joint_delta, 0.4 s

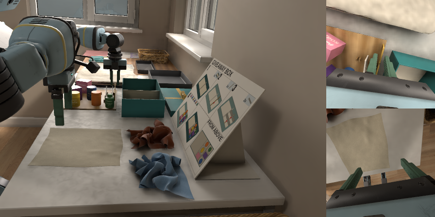R joints 139 43 -82 125 108 -98 84, 402 -158 150, 0 0 -100, 0 -100 0, 110. L joints 145 70 -111 91 97 -87 111, 524 478 57, 0 0 -100, 100 1 0, 19. Torso joints 264. Base. Camera 552 -887 444, 15 92 -35, 99 -14 7

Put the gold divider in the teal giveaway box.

L491499469502497540499500
